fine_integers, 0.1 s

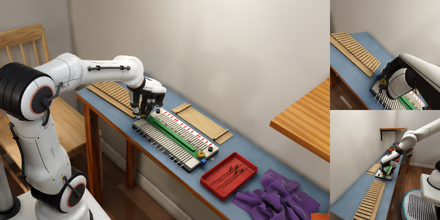R 482 184 69, -1 -1 -100, 95 32 -1, 18, tips 22 47 176, 34 86 178, 9 85 178, -14 60 80, -31 59 73. Base. Camera -182 -648 936, 53 57 -62, 77 -63 8
48237,18413,6938,-18351,-25474,195,1777,2193,4663,17635,3376,8631,17805,912,8508,17790,-1380,6022,8028,-3106,5929,7262,0,0,0

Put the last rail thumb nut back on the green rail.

49370,18433,6848,-16478,-26702,73,318,2242,5337,17481,3339,8264,17699,894,8248,17681,-1438,6086,7974,-3060,5927,7247,-10,4,3
